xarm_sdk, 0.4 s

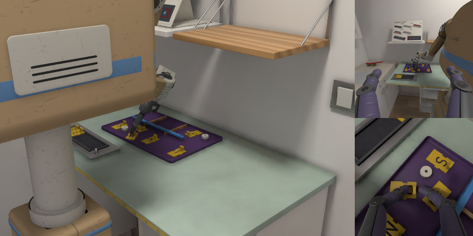R 362 -468 26, 38 32 -87, 63 -78 -1, 17, tips 0 -17 146, 0 16 147. L 249 232 445, 12 -99 -7, -99 -12 2, 126, tips 0 75 146, 0 -74 147. Base. Camera -781 311 614, 70 -61 -37, -66 -75 -1
right.set_servo_cartesian([362.2, -468.1, 25.9, -179.4, -29.9, 38.6])
right.set_gripper_position(112)
right.move_thumb(0.0, -16.9, 146.2)
right.move_index(0.0, 16.4, 146.6)
left.set_servo_cartesian([249.4, 231.5, 444.5, 167.0, -85.9, -70.0])
left.set_gripper_position(850)
left.move_thumb(0.0, 74.6, 146.0)
left.move_index(0.0, -74.1, 146.5)
base.move(0.0, 0.0, 0.0)

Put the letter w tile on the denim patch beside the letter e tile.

right.set_servo_cartesian([362.5, -468.4, 24.3, -179.6, -29.9, 38.6])
right.set_gripper_position(46)
right.move_thumb(0.0, -10.9, 146.2)
right.move_index(0.0, 11.4, 146.6)
